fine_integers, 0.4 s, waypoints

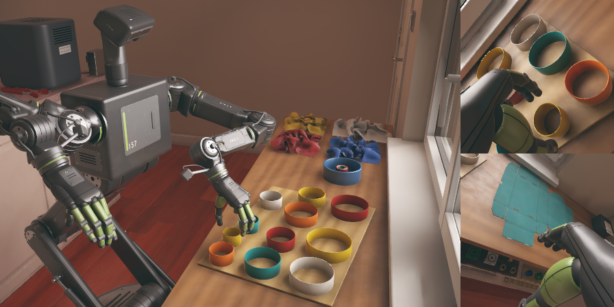R 300 -412 235, 0 0 -100, 100 0 0, 96, tips 15 -12 123, 21 106 124, 4 106 125, -13 107 122, -28 104 102. L 407 -13 61, 0 0 -100, -100 8 0, 66, tips 15 -6 124, 24 -87 125, 6 -87 125, -10 -40 66, -21 -39 60. Base. Camera 949 -957 728, -46 80 -38, 87 50 -1
30014,-41203,23548,-22201,-22201,-16,9600,1494,-1202,12307,2112,10563,12425,395,10632,12533,-1255,10667,12163,-2815,10435,10223,40747,-1294,6074,21324,-23000,-4,6638,1526,-582,12442,2399,-8717,12523,612,-8722,12535,-967,-4035,6623,-2107,-3870,5984,0,0,0

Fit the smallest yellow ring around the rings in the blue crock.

30022,-41212,23537,-22205,-22206,-4,9600,1492,-1200,12307,2113,10562,12425,393,10631,12533,-1256,10665,12164,-2816,10434,10224,40691,-1385,3943,21339,-22997,12,6656,1530,-592,12445,2407,-8791,12518,609,-8728,12538,-970,-4040,6622,-2084,-3863,5989,-7,4,0
